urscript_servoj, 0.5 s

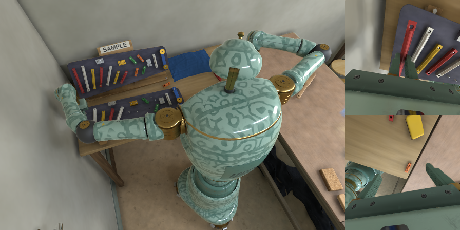R joints 97 73 -86 127 127 -111 57, 388 -311 176, 1 1 -100, 56 -83 0, 110. L joints 95 81 -95 68 123 -98 18, 424 638 120, 1 0 -100, 2 -100 0, 13. Torso joints 297. Base. Camera -361 329 1120, 53 -13 -84, -31 -95 -5
servoj([1.6969, 1.2665, -1.5088, 2.2251, 2.2107, -1.9413, 0.9924]) # right
rq_move(0) # right
servoj([1.6639, 1.4182, -1.6603, 1.1945, 2.1388, -1.7059, 0.3095]) # left
rq_move(224) # left
set_torso([0.297])
set_base([0.000, 0.000, 0.0000])

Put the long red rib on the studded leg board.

servoj([1.5687, 1.4002, -1.6824, 1.1775, 2.1111, -1.5628, 0.2315]) # left
rq_move(255) # left
set_base([0.000, 0.000, 0.0004])
